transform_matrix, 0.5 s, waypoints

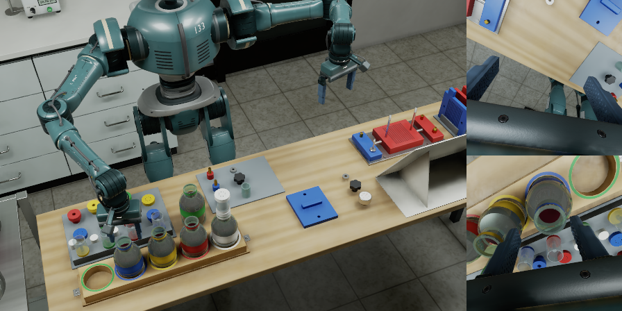R 579 -314 977, 0 0 -100, -21 -98 -1, 64. L 371 420 1119, 1 0 -100, 29 -96 1, 110. Base. Camera 1576 -302 2169, -69 22 -69, 33 94 -3
right matrix: 0.978 -0.211 0.004 0.579 -0.211 -0.978 0.004 -0.314 0.003 -0.005 -1.000 0.977; gripper: 0.064
left matrix: 0.956 0.292 0.009 0.371 0.292 -0.956 -0.004 0.420 0.008 0.006 -1.000 1.119; gripper: 0.110
base: 0.000 0.000 0.000

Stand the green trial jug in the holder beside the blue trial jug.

right matrix: 0.977 -0.212 0.003 0.471 -0.212 -0.977 0.004 -0.160 0.002 -0.004 -1.000 1.000
